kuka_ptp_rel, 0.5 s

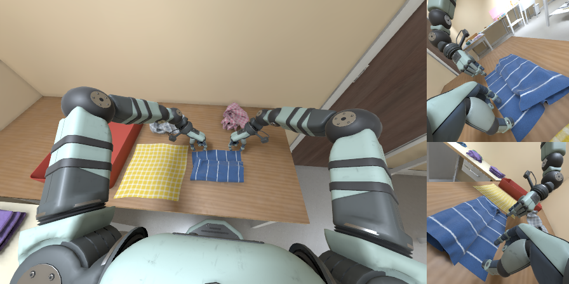R joints 104 17 36 73 3 -51 -89, 503 -71 49, -26 0 -97, -2 100 1, 21, tips 13 16 105, 13 62 105, 5 36 62, -8 34 55. L joints 110 20 25 82 -8 -44 -81, 487 109 49, -26 -1 -97, -9 100 2, 21, tips 13 -16 105, 13 -63 105, 5 -37 63, -9 -34 56. Torso joints 719. Base. Head 5 55. Camera 127 7 641, 57 5 -82, 9 -100 0

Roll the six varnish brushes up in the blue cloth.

R: PTP_REL {A1 -3.18, A2 -2.58, A3 -0.28, A4 -5.54, A5 -1.10, A6 -2.32, A7 -1.21}
R: GRIP(20.3)
L: PTP_REL {A1 -2.11, A2 1.63, A3 0.66, A4 -0.18, A5 -0.33, A6 3.23, A7 1.69}
L: GRIP(21.4)
